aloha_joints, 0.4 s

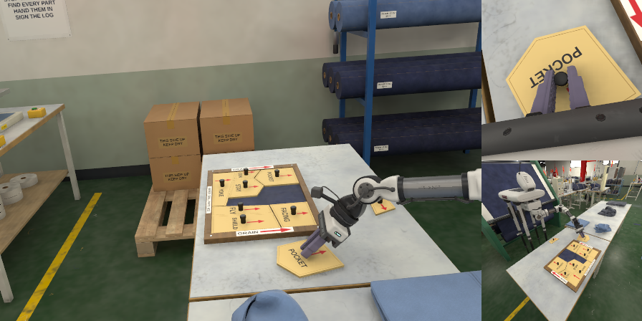R joints -71 97 100 100 106 41 -31, 864 174 25, 66 -9 -74, -14 -99 0, 17. Torso joints 539. Base. Camera 1031 1120 647, -2 -93 -36, -100 4 -7
[-1.248, 1.688, 1.741, 1.752, 1.842, 0.712, -0.538, 0.15, 0.539, 0.000, 0.000, 0.000]

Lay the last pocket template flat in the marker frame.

[-1.210, 1.758, 1.669, 1.795, 1.790, 0.781, -0.583, 0.00, 0.539, 0.000, 0.000, 0.000]
